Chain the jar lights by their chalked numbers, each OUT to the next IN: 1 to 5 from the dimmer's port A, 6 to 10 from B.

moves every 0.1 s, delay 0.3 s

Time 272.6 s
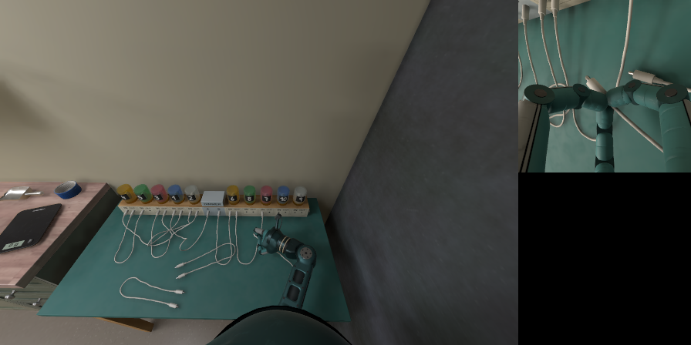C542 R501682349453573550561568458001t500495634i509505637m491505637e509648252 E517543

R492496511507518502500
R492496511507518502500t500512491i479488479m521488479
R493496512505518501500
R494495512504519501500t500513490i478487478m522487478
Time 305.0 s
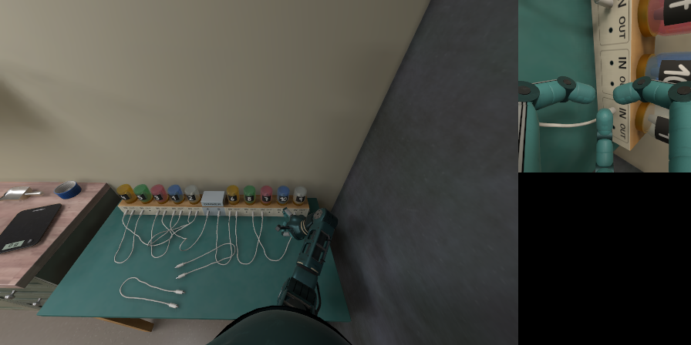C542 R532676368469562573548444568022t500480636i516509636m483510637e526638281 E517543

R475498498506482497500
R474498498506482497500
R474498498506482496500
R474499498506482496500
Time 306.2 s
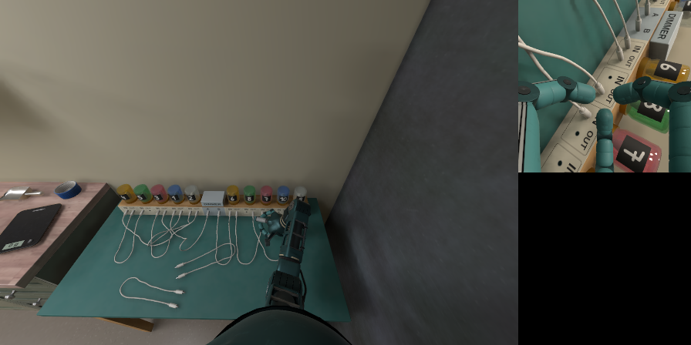C542 R498675364429554545481424562022t500480636i516509636m483510637e517637286 E517543

R474501494504481496500
R474501493504481496500
R474501492504482496500
R474501491503482495500
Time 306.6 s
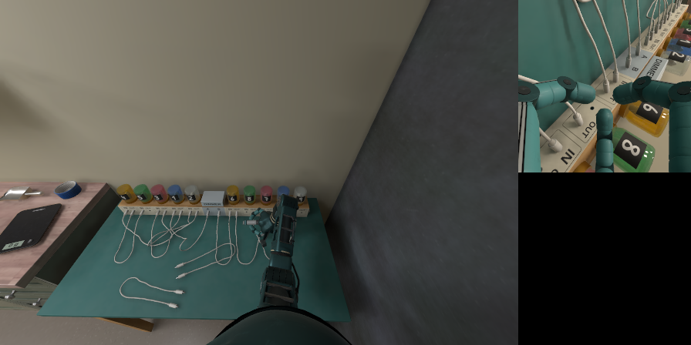C542 R487675361422556528461422549022t500480636i516509636m483510637e513635290 E517543

R474502491503481495500
R474502491503481495500
R474502490503481496500
R475502489503481495500
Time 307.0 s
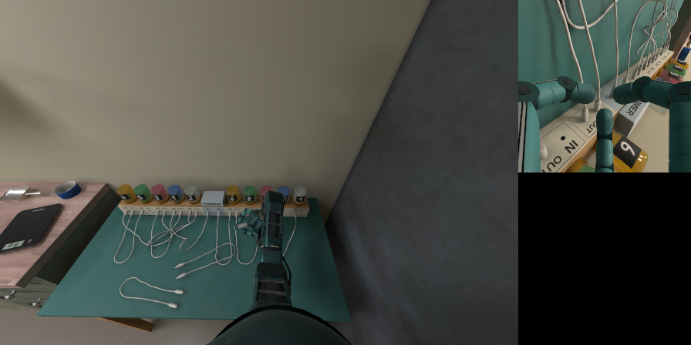C542 R476676357421561509445423533022t500480636i516509636m483510637e507634293 E517543

R475502489503481495500
R475503488502481495500
R476503487502481495500
R476503487503482495500
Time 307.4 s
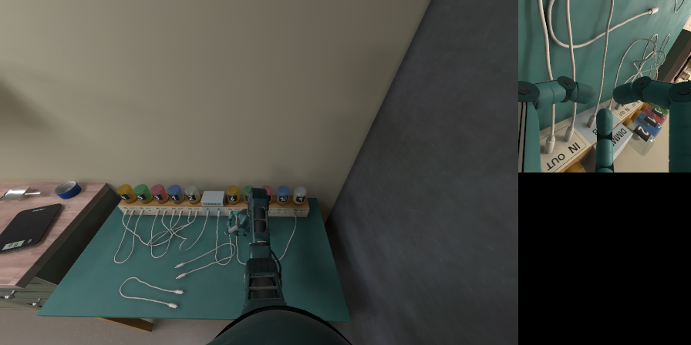C542 R465677353426566490433427512022t500480636i516509636m483510637e500632295 E517543

R477503487503482495500
R477504486502481495500
R477503485502481494500
R477503484502481494500
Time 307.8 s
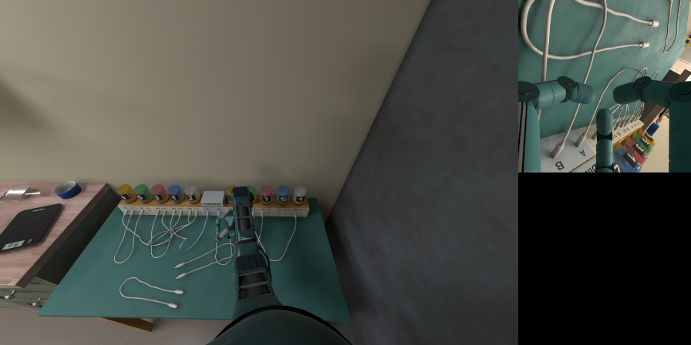C542 R454679346437572472427432488022t500480636i516509636m483510637e493630296 E517543

R478503483503481494500
R479503483503482495500
R479503483502482495500
R480503482502481494500
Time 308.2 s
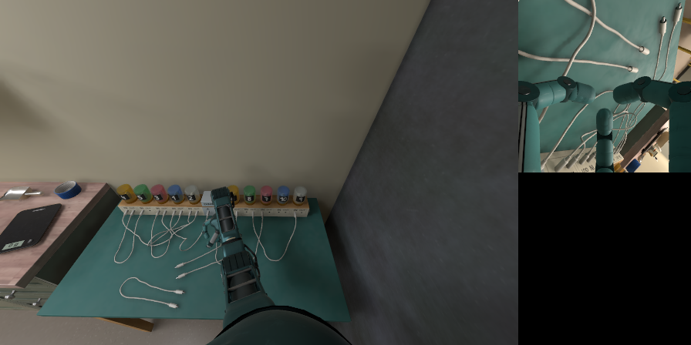C542 R445680339453578459428439466022t500480636i516509636m483510637e484628296 E517543

R480503482502481494500
R481502482502482494500
R481502481502482494500
R482502481503481494500
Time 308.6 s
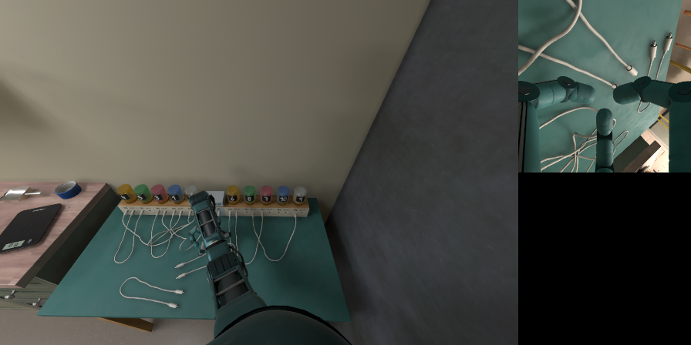C542 R437682332472583451436446445022t500480636i516509636m483510637e476627293 E517543

R482502481503481494500
R483501481502482494500
R484501480502482494500
R485502480502481494500
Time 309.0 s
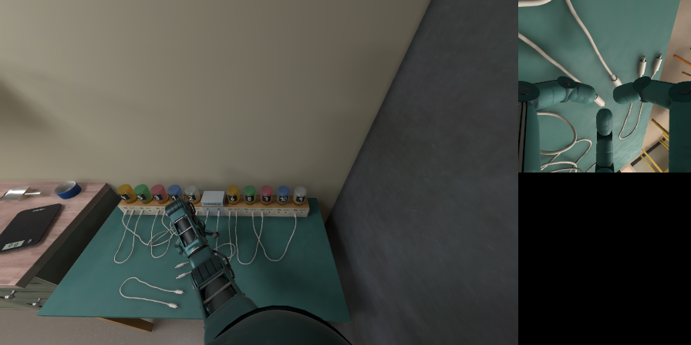C542 R431683325491586450447453430022t500480636i516509636m483510637e467625289 E517543

R486502481503481495500
R486501481503482495500
R487501481503482494500
R488501482502482494500
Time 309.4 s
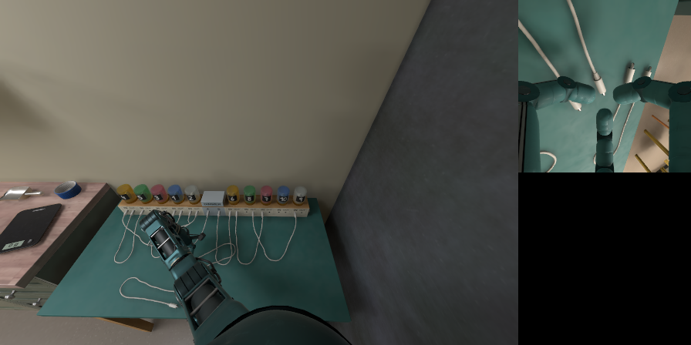C542 R425683317512587452464459416022t500480636i516509636m483510637e460624284 E517543

R489501484502481494500
R490501484502481494500
R491502485503482494500
R492502486503482494500
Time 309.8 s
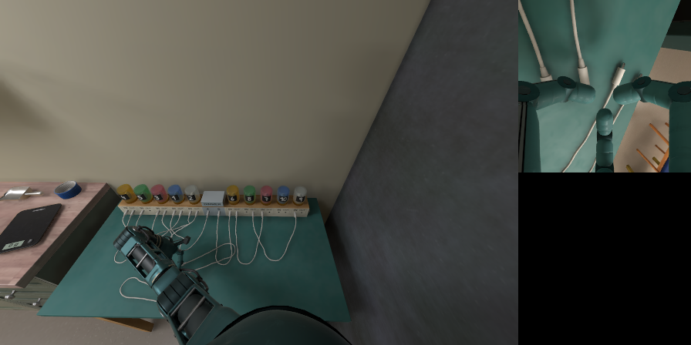C542 R420684309531587462485465408022t500480636i516509636m483510637e454623278 E517543

R493502488503481494500
R494503489503482495500
R496503492502484495500
R498503495502487495500
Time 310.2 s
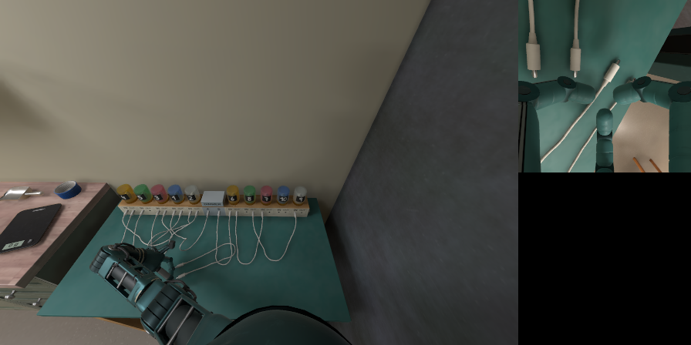C542 R417684304547585476507469405022t500480636i516509636m483510637e449622271 E517543

R499502497501491497500
R500501498501494498500
hold
hold
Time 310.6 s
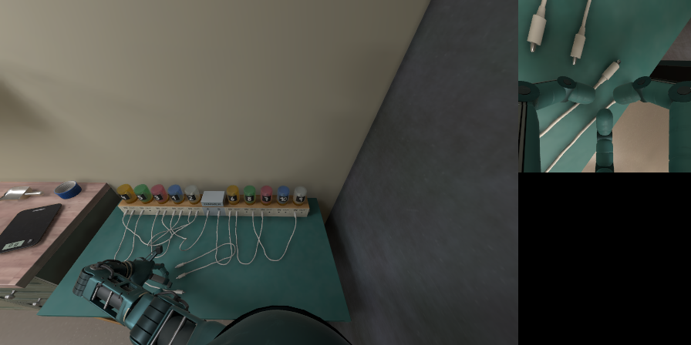C542 R416686301557581490525471408022t500480636i516509636m483510637e448623267 E517543

hold
R510506499500503500500t500501500i499500500m501499499
R519512497500506500500t500505497i494496496m507496495
R521515497499508500500t500502500i498499500m502499500
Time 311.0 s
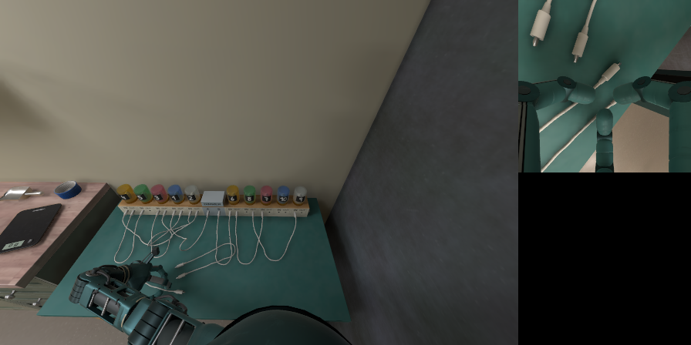C542 R416686301559581493528471409022t500480636i516509636m483510637e448623266 E517543

R516514498499508501500t500504498i495497497m505497497
R510513499500505500500t500508495i489494493m511494493
R504511500t500501500i499499500m501499500
R500509500t500497503i505503504m496502504
